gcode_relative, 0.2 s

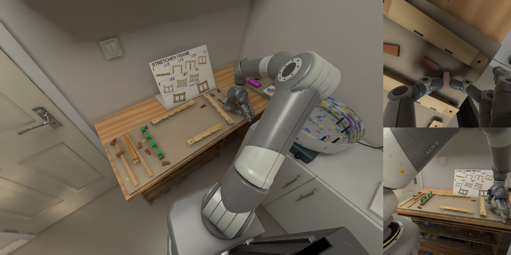R 540 -347 32, -4 -3 -100, -78 -62 5, 11, tips 0 -20 158, 30 109 169, 0 15 160, -30 109 169. Camera 11 130 692, 59 -22 -78, -35 -94 0

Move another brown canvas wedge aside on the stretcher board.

G91 G1 X0.1 Y-0.3 Z-5.3 A0.0 B0.0 C0.0 S0.0
